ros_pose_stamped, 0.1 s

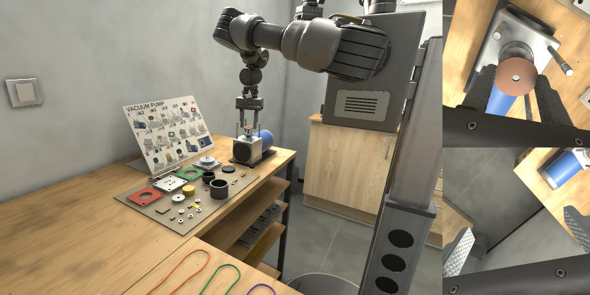R 338 -302 532, 0 0 -100, 53 85 1, 110. L 477 -52 171, 1 0 -100, 98 21 1, 48. Base. Camera -8 886 444, 53 -78 -34, -83 -56 0
right_pose: {position: {x: 0.3378, y: -0.3017, z: 0.5320}, orientation: {x: 0.275, y: 0.961, z: 0.003, w: 0.001}}
right_gripper: {position: 0.1100}
left_pose: {position: {x: 0.4774, y: -0.0515, z: 0.1706}, orientation: {x: 0.629, y: 0.778, z: 0.003, w: 0.003}}
left_gripper: {position: 0.0479}
base: {forward: 0.0000, left: 0.0000, turn_left: 0.000}

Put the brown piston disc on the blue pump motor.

right_pose: {position: {x: 0.3377, y: -0.3021, z: 0.5319}, orientation: {x: 0.275, y: 0.961, z: 0.003, w: 0.001}}
left_pose: {position: {x: 0.4748, y: -0.0476, z: 0.1684}, orientation: {x: 0.629, y: 0.778, z: 0.003, w: 0.003}}
left_gripper: {position: 0.0449}
